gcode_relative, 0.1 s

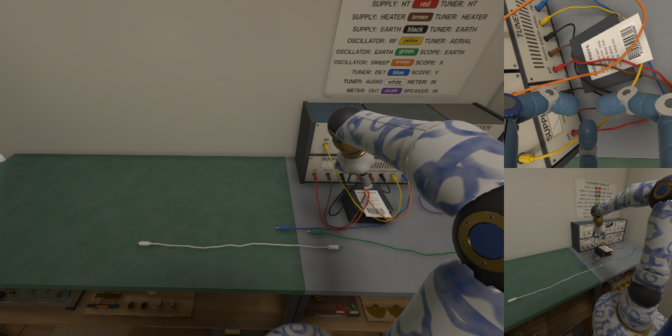R 528 -149 198, 35 -48 -81, -45 67 -59, 19, tips 0 -17 133, 15 9 132, -15 9 132. Base. Head 1 39. Camera 26 153 619, 78 2 -63, 2 -100 0

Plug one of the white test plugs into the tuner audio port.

G91 G1 X-9.9 Y16.2 Z-18.6 A0.3 B0.3 C-4.7 S19.1
